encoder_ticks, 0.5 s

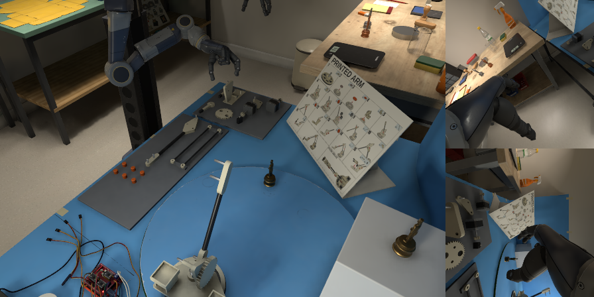R joints 71 15 -125 117 -48 -80 18, 430 -109 191, 48 -55 -69, 86 44 25, 75, tips 15 2 124, 24 92 125, 6 92 126, -10 40 66, -21 39 59. L joints -4 91 100 127 -53 -102 -122, 316 393 252, 0 0 -100, -100 0 0, 96, tips 15 12 123, 21 -106 124, 4 -106 125, -13 -107 122, -28 -104 102. Torso joints 624. Base. Camera 988 -1123 816, -37 67 -65, 88 48 -1
2853,2220,626,3377,1500,1141,2249,75,15,2,124,24,92,125,6,92,126,-10,40,66,-21,39,59,2000,3081,3186,3489,1442,889,661,96,15,12,123,21,-106,124,4,-106,125,-13,-107,122,-28,-104,102,624,0,0,2048

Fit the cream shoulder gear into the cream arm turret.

2883,2113,684,3313,1512,1121,2386,76,15,1,124,24,92,125,6,92,126,-10,40,66,-21,39,60,2000,3081,3186,3489,1442,890,661,96,15,12,123,21,-106,124,4,-106,125,-13,-107,122,-28,-104,102,624,0,0,2048
